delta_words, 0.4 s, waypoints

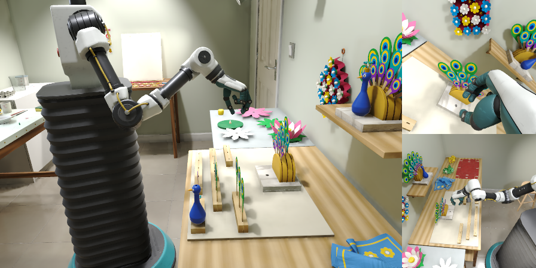R 122 293 1014, 10 99 -3, 99 -10 -4, 20, tips 14 29 124, 23 65 125, 7 65 126, -10 40 66, -21 39 60. Base. Camera 1332, -1 35 94, 100 4 0

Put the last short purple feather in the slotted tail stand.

R near 1 close 1t500500500i500500500m500500500r500500500l500500500 B464432542
